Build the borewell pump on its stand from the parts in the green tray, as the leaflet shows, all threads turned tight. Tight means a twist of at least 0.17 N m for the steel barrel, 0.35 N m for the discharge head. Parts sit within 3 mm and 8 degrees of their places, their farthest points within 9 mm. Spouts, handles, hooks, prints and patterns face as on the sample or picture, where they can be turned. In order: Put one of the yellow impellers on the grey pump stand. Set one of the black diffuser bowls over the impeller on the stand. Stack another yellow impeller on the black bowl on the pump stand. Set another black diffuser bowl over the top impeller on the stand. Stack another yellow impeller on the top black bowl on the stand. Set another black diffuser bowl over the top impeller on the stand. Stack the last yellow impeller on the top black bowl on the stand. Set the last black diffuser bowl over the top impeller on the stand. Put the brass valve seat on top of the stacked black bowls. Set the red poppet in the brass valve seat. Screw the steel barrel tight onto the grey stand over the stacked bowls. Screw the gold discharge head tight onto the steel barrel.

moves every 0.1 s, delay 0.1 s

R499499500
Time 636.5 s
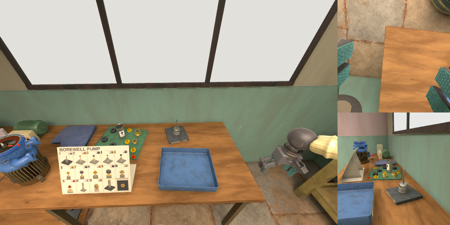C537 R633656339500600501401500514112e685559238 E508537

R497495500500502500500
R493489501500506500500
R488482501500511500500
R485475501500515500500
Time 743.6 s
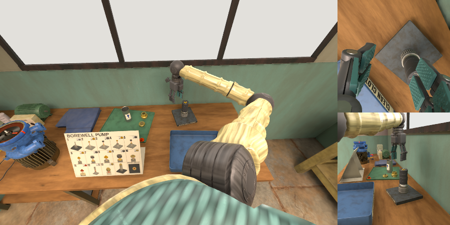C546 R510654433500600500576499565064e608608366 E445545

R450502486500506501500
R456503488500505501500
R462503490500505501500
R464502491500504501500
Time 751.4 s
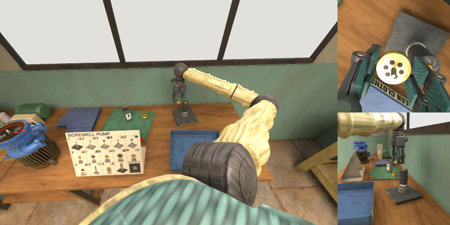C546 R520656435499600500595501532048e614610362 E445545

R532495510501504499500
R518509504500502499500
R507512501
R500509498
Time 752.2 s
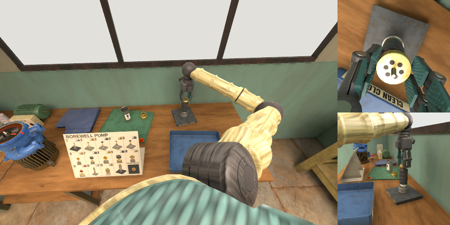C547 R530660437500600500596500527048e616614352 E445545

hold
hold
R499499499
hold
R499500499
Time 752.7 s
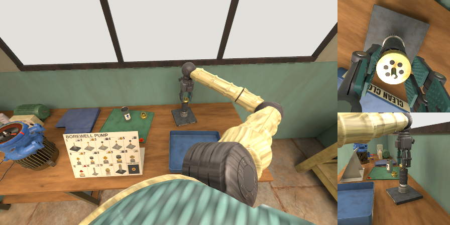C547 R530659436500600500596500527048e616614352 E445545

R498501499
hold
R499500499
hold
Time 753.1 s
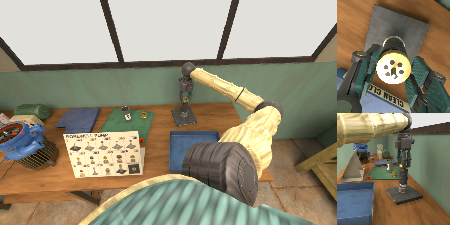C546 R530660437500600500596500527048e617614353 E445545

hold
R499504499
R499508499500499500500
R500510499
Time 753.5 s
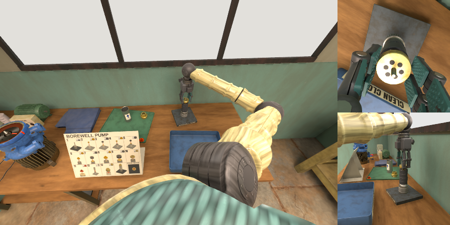C546 R531661437500600500596500527048e617614353 E445545

R500508499
R500504499
R499501499
hold
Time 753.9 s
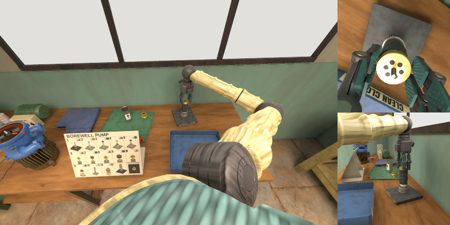C546 R531663438500600500596500528048e617614353 E445545

hold
R499502500500500500512
hold
R500501500
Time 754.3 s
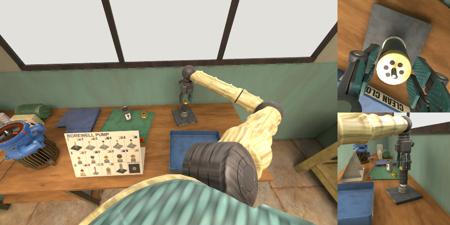C546 R531664438500600500596500528061e618614354 E445545

hold
R500499499
R500490499
R499478499
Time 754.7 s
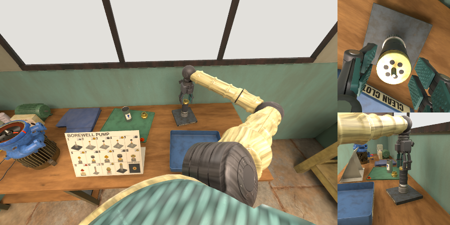C546 R532663439500600500596500528061e618614355 E445545

R495467497e496497506
R489463493e494497508
R477480484500499500500
R465501475500498500468
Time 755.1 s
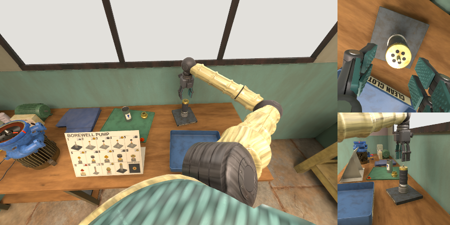C546 R528649437500600501596500528061e617613357 E445545

R459513471
R458515470499498500500
R459516471499498500500
R460517471500498500500
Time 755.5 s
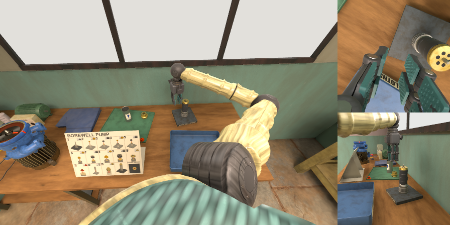C546 R511654425500600500595499531029e614609362 E445545

R460517471
R460517472499499501500
R460517473499498501500
R461517473
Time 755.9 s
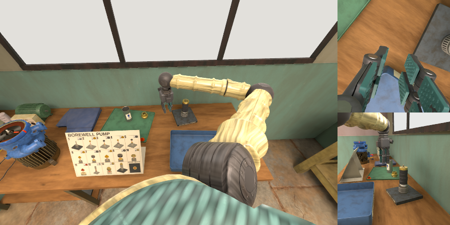C546 R494661413501600500594499533029e608599372 E445545

R464516475500498501500
R467515477
R468513478499499501500
R468512479
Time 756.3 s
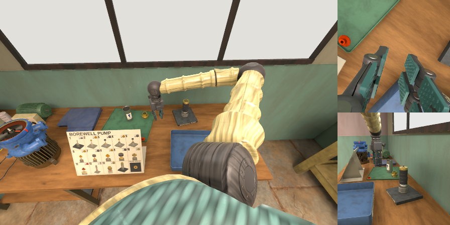C546 R480668404501600501593499536029e596580387 E445545

R467511479
R464510476
R461509473500499501500
R460510471
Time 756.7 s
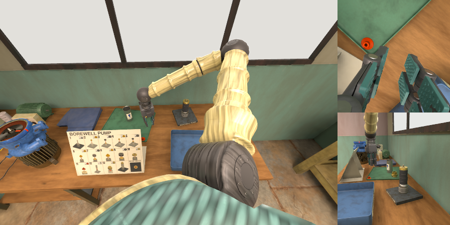C546 R464672394501600501593499536029e573559397 E445545

R464513474
R476520483
R488528492
R497533498
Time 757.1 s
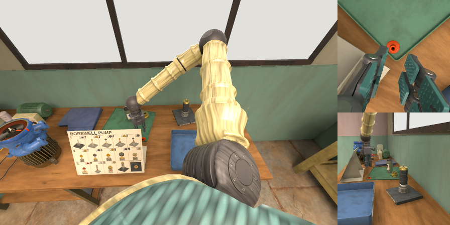C545 R452680385501600501593499537029e549551403 E445545

R500532499
R500526499
R499518499
R500509499
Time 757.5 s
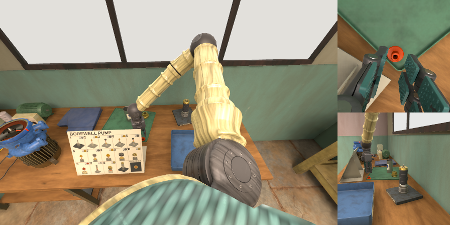C546 R451693385500600500593500537029e539555404 E445545

hold
hold
hold
hold
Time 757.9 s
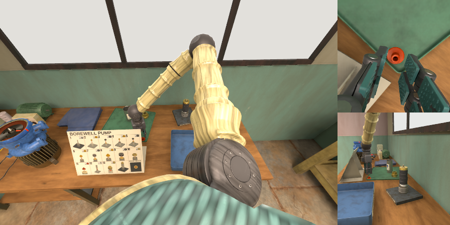C546 R451694385500600500593500537029e538556404 E445545

R500500500
hold
hold
R501511501500500500497
R502522502
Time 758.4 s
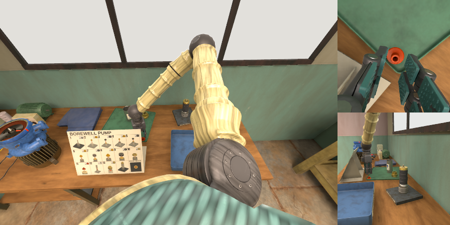C546 R451694385500600500593500537029e538556404 E445545

R501521501
R500513500
R500506499
R500501499500500500500
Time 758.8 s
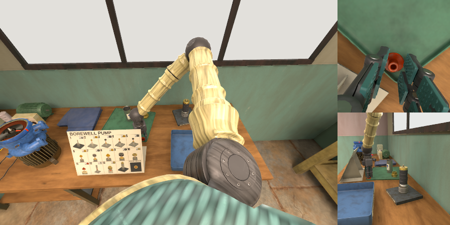C546 R452702385500600500593500537026e534559404 E445545

hold
R500500500500500500483
R500500500
hold
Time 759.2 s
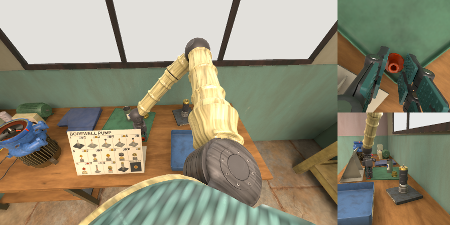C546 R452703385500600500593500537021e534559405 E445545

hold
hold
hold
R500488499
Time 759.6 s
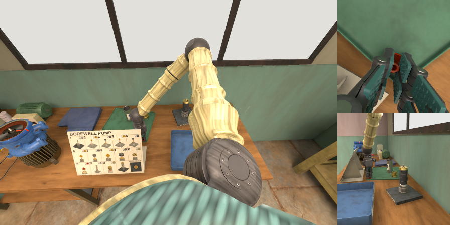C546 R452703385500600500593500537012e534559405 E445545

R500474500
R503462502
R509456505
R521461514e553496492
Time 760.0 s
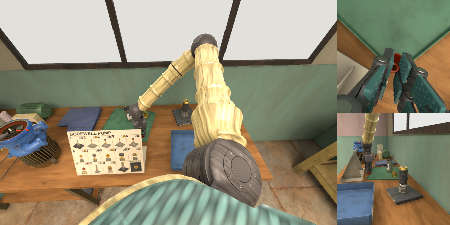C546 R453690386499600500593500537012e541555404 E445545

R533470522
R539477526
R540480526
R536482524
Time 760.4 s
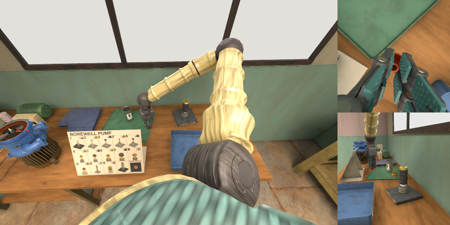C546 R467678396499600500593501537012e567558399 E445545

R531484521e556543478
R529485520
R530485520
R531485521e536548474
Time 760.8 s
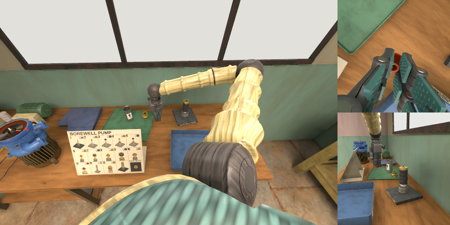C546 R481670406499600500593501537012e594576389 E445545

R534483523e532542473
R538481526
R540479527
R541478528500499499500
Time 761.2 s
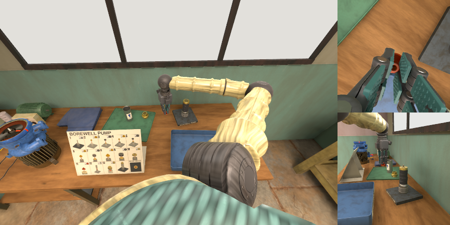C546 R497662417499600500593501537012e608597376 E445545

R541479528
R540479528501500499500
R540479528
R541479528
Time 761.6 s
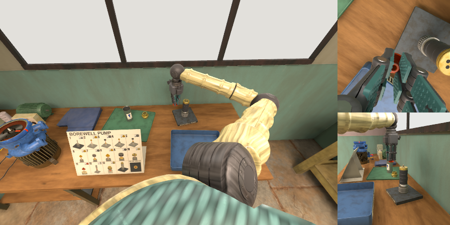C546 R515652429499600500593501537012e616608366 E445545

R540481527
R538484525
R528495519
R515509510e502505496
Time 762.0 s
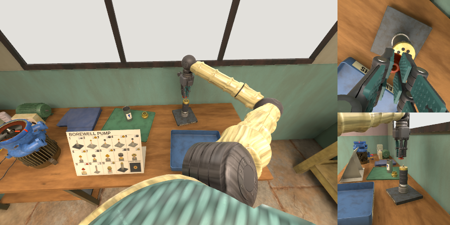C546 R531646440499600500593501537012e619611361 E445545

R506513503e501505497
R501509499e501504497
R498504497
R497502496
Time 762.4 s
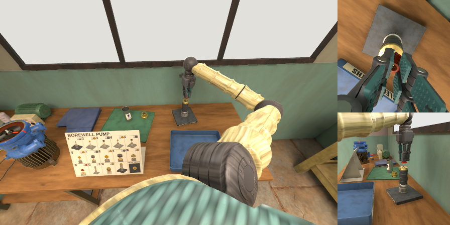C546 R533651440500600500593500537012e618613357 E445545

hold
hold
R498498497
hold
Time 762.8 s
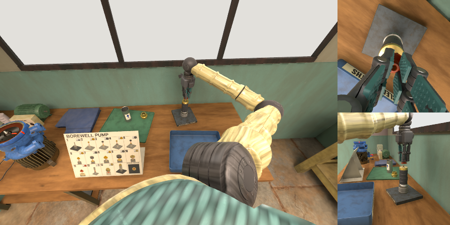C546 R531652438500600500593500537012e616613354 E445545

R498499497
R497499496
R497499497
hold
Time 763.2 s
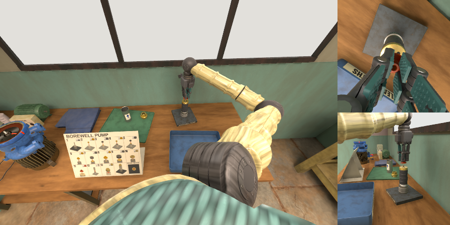C546 R531651437500600500593500537012e616613354 E445545

R499500499
hold
hold
R499504500
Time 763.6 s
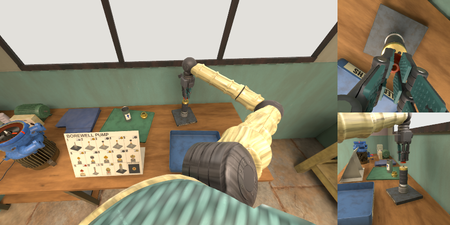C546 R531651437500600500593500537012e617613355 E445545

R499508500
R500509500
R500508500
R500508500
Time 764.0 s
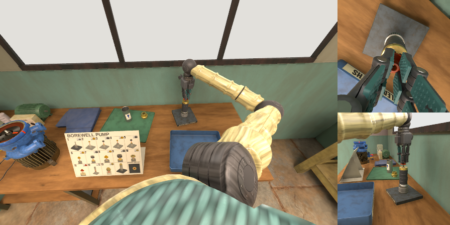C546 R531654438500600500593500537012e618613356 E445545

R500508500
R499508499
R499507499
R500505499
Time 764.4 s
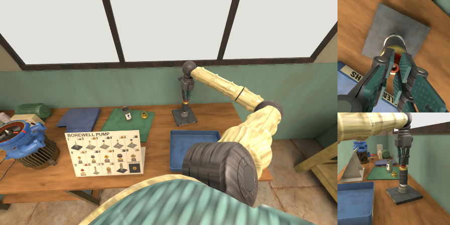C546 R532657439500600500593500537012e618613356 E445545

hold
hold
R499501499500500500516
hold
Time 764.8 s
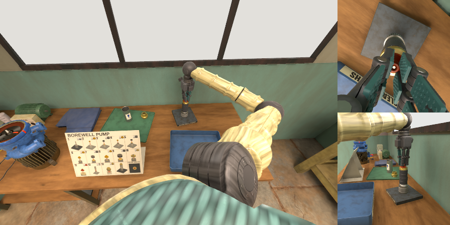C546 R532658439500600500593500537012e618614356 E445545

hold
hold
R499499500500500500540
R497491499500500500540
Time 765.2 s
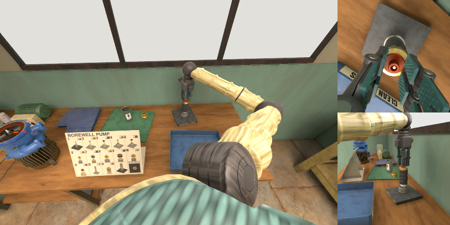C546 R532658439500600500593500537031e618614356 E445545

R493481498500499500536
R482482498500494500500
R470490497500486500500
R461498496500482500500
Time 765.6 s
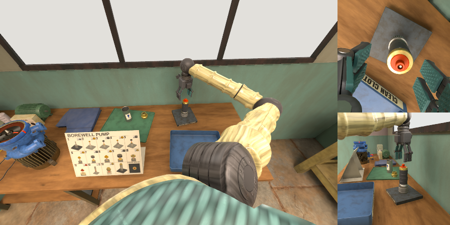C546 R526652439500600500590500544075e616611359 E445545

R457502496500482500500
R456503496500482500500
R456503495500482500500
R455503495500481500500
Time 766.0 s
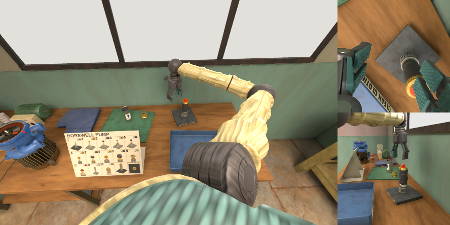C546 R507653437500600500574500567075e608599369 E445545

R455503496500481501500
R455504496500482501500
R456504496500482501500
R456503497500481501500
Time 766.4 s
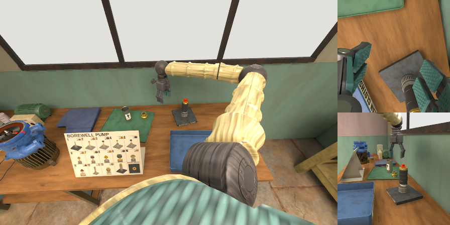C546 R487654435501600500552500585075e595581381 E445545

R456503497500481501500
R456504497500482501500
R457504498500482501500
R458505498500482501500
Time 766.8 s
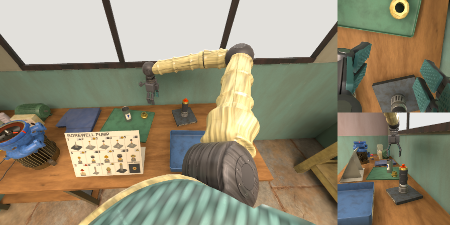C546 R468656434501600500526500597075e576562391 E445545

R459505498500482501500
R462505499500481501500
R463505500500481501500
R459506500500485501500
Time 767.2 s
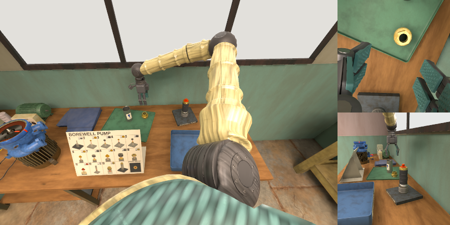C546 R452657436501600500497500600075e558552399 E445545

R454508500500490501500
R449509501500492501500
R448509499500492501500
R452510496500492501500
